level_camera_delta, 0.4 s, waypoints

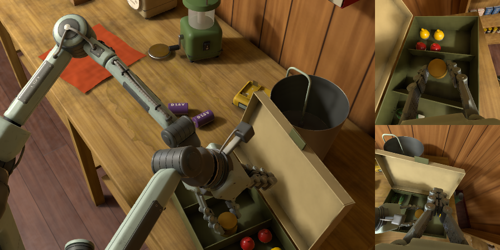R 148 679 446, 68 66 31, 42 0 -91, 0. L 88 906 487, 45 77 -46, -71 0 -70, 47. Camera 949, 0 76 65, 100 0 0

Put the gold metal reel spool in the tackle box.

R500500500500500501501 L501500500500500500519
